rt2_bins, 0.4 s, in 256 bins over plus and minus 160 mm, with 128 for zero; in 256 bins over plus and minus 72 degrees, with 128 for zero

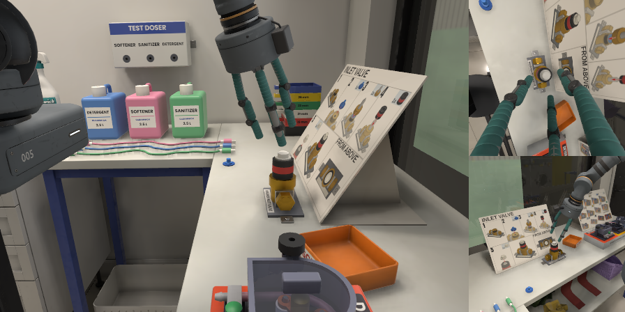R 521 166 162, 31 20 -93, 76 53 37, 64. Camera 464 -437 311, -4 95 -32, 100 3 -2

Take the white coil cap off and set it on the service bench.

0 137 134 115 115 147 134 180
